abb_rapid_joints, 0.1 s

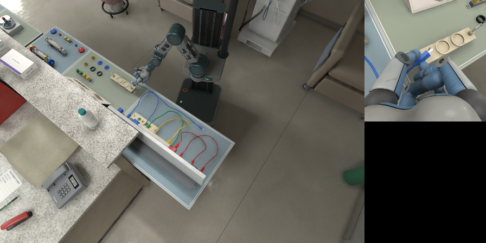R joints -11 103 27 129 -25 -14 92, 347 -423 892, 39 -60 -70, -91 -12 -40, 3, tips 0 -27 166, -17 0 124, 0 -4 144, 23 0 95. Torso joints 585. Base. Camera 1149 227 2247, -39 -14 -91, -29 96 -3
MoveAbsJ [-11.2,102.7,26.6,129.0,-24.5,-14.4,92.3], vmax, fine, tool0;
g_MoveTo 3.4;
Set_thumb [0.0,-26.8,165.7];
Set_index [-16.6,0.0,124.2];
Set_middle [0.0,-4.5,143.8];
Set_ring [22.7,0.0,95.4];
Set_torso [585.2];
Set_base [0.0,0.0,0.0];

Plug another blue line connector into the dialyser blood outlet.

MoveAbsJ [-8.9,102.3,23.0,126.0,-23.7,-10.9,91.5], vmax, fine, tool0;
g_MoveTo 0.0;
Set_thumb [0.0,-8.6,159.6];
Set_index [-20.2,0.0,120.5];
Set_middle [0.0,-18.4,131.1];
Set_ring [23.4,0.0,98.9];
